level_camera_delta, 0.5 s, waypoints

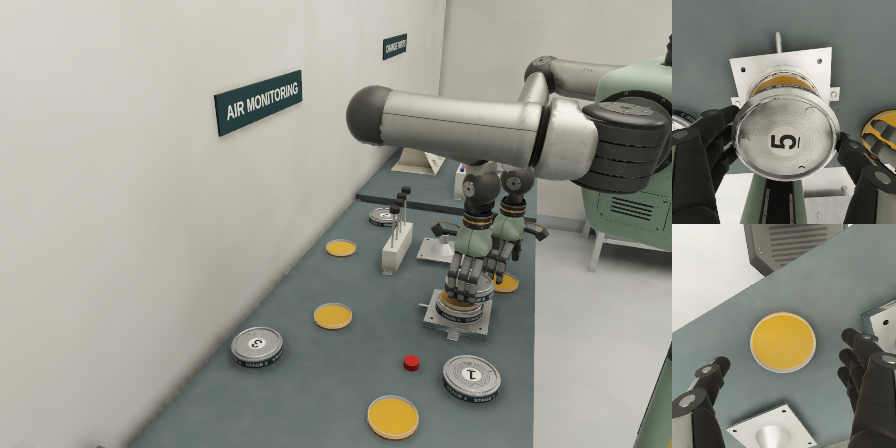R 428 621 1046, 0 100 -2, -70 -1 -71, 118, tips 0 -68 145, 23 67 147, 0 67 147, -23 67 147. L 298 581 901, 0 100 -1, 53 1 85, 102, tips 0 62 145, 23 -53 147, 0 -58 147, -23 -53 147. Base. Camera 681, 0 43 90, 100 1 0

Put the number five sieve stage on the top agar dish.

R500501500t500500500i500499500m500500500r500500500 L484529506500500500485t500477501i500512500m500517501r500511500 B500500500
